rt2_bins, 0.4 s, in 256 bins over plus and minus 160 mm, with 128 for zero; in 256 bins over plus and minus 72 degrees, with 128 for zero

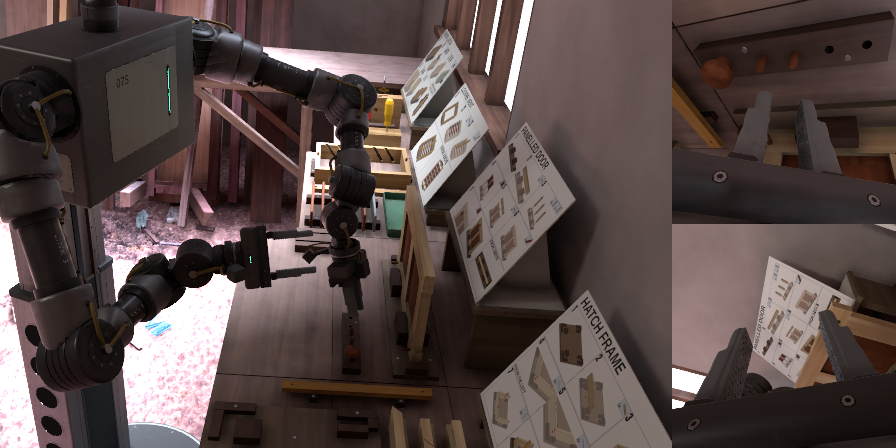R 480 -13 338, 87 48 11, 30 -36 -88, 56. L 526 184 98, 30 -11 -95, 9 99 -8, 22. Base. Camera 878 -1045 1015, -28 83 -49, 93 36 7

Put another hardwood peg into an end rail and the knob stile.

0 128 128 128 128 128 128 124 121 128 129 134 130 123 205 128 128 128
